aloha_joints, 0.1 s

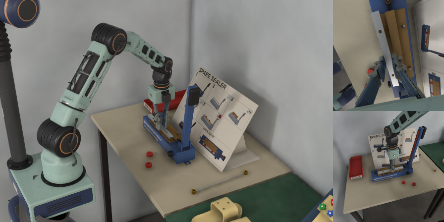R joints -18 37 6 93 -2 49 115, 529 207 898, 1 3 -100, 100 -2 1, 17. Torso joints 332. Camera -348 -1347 1979, 44 75 -50, 87 -50 0
[-0.308, 0.642, 0.097, 1.622, -0.040, 0.858, 2.002, 0.12, 0.332]

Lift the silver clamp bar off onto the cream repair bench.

[-0.341, 0.637, 0.079, 1.600, -0.063, 0.903, 2.035, 0.00, 0.332]
